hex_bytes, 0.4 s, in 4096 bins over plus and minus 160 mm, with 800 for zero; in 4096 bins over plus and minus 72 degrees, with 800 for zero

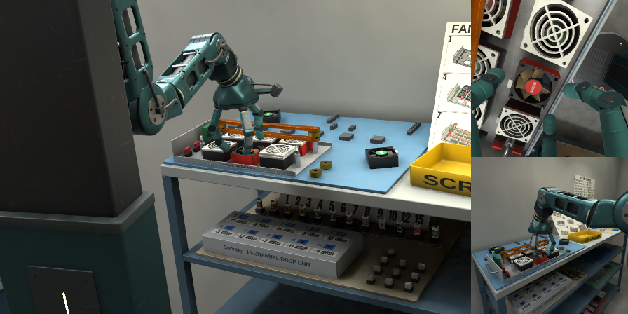R -41 502 1430, 0 100 0, -62 0 -78, 73, tips 0 -72 153, 26 15 153, -29 17 153. Base. Camera 1444, -4 35 94, 99 11 0

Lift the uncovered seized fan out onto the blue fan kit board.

7FF80A8C98008008008B880081B8007D47E87FA800800800800800800
